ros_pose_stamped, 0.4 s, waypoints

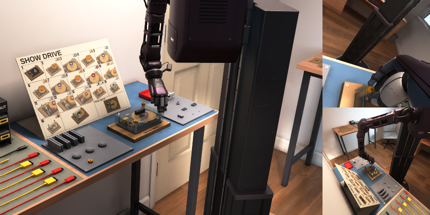R 60 -429 75, 0 0 -100, -21 98 0, 9, tips 12 26 105, 20 48 105, 5 47 105, -8 34 50, -17 33 45. Base. Camera 320 1025 754, -16 -90 -41, -99 15 6
pose: {position: {x: 0.0603, y: -0.4294, z: 0.0752}, orientation: {x: 0.106, y: -0.994, z: -0.002, w: 0.002}}
gripper: {position: 0.0093}
thumb: {thumb_x: 0.0115, thumb_y: 0.0257, thumb_z: 0.1046}
index: {index_x: 0.0200, index_y: 0.0478, index_z: 0.1054}
middle: {middle_x: 0.0046, middle_y: 0.0474, middle_z: 0.1049}
ring: {ring_x: -0.0081, ring_y: 0.0338, ring_z: 0.0500}
little: {little_x: -0.0174, little_y: 0.0333, little_z: 0.0452}
base: {forward: 0.0000, left: 0.0000, turn_left: 0.000}

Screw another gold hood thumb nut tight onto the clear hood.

pose: {position: {x: 0.0606, y: -0.4291, z: 0.0757}, orientation: {x: -0.386, y: -0.923, z: -0.003, w: -0.001}}
gripper: {position: 0.0000}
thumb: {thumb_x: 0.0146, thumb_y: 0.0345, thumb_z: 0.1026}
index: {index_x: 0.0190, index_y: 0.0431, index_z: 0.1037}
middle: {middle_x: 0.0050, middle_y: 0.0456, middle_z: 0.1042}
ring: {ring_x: -0.0081, ring_y: 0.0350, ring_z: 0.0487}
little: {little_x: -0.0175, little_y: 0.0345, little_z: 0.0441}
base: {forward: 0.0000, left: -0.0001, turn_left: 0.000}
